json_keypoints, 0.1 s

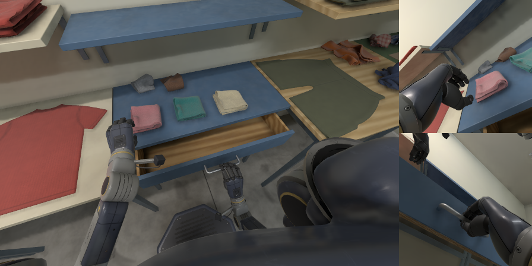R 304 -199 707, 99 0 -11, 11 2 99, 0, tips 15 43 122, 22 52 125, 5 49 123, -12 54 121, -28 58 109. L 470 117 901, 67 0 -74, -74 1 -67, 30, tips 15 -24 124, 21 -70 125, 4 -69 125, -12 -70 121, -27 -71 109. Base. Head -18 56. Camera 99 -23 1351, 53 -17 -83, -31 -95 0
{"right": {"points": [184.2, -199.4, 720.0, 302.4, -199.1, 697.2, 304.6, -198.7, 717.1], "thumb": [15.2, 43.2, 122.4], "index": [21.8, 51.6, 124.6], "middle": [4.5, 49.2, 123.1], "ring": [-12.1, 53.7, 120.7], "little": [-28.2, 58.4, 109.5]}, "left": {"points": [389.2, 116.9, 990.1, 451.2, 117.0, 884.4, 488.5, 116.7, 918.2], "thumb": [15.2, -24.1, 124.0], "index": [21.4, -69.6, 124.9], "middle": [4.0, -69.3, 125.3], "ring": [-12.3, -70.0, 121.5], "little": [-27.4, -71.4, 108.7]}, "base": [0.0, 0.0, 0.000], "head": [-0.315, 0.976]}

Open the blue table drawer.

{"right": {"points": [176.6, -198.5, 720.3, 294.9, -197.4, 697.9, 297.0, -197.1, 717.8], "thumb": [20.4, 75.2, 104.0], "index": [19.1, 33.0, 115.3], "middle": [4.8, 44.2, 120.3], "ring": [-11.9, 51.4, 119.6], "little": [-27.4, 54.6, 108.5]}, "left": {"points": [389.1, 117.1, 990.2, 451.1, 117.1, 884.5, 488.3, 116.8, 918.2], "thumb": [15.0, -23.5, 124.1], "index": [21.0, -70.1, 124.9], "middle": [4.0, -70.0, 125.2], "little": [-27.3, -71.5, 108.7]}, "base": [0.0, -0.1, 0.000], "head": [-0.312, 0.975]}
